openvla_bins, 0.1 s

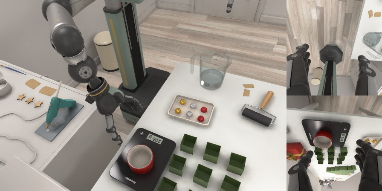R -53 90 694, 47 69 55, 35 -72 61, 116, tips 0 -67 145, 23 66 147, 0 66 146, -23 65 147. L 405 -422 948, 12 67 73, -50 68 -54, 126, tips 0 76 145, 23 -74 147, 0 -74 147, -23 -74 147. Camera 720, -12 -68 -73

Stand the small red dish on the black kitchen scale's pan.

done
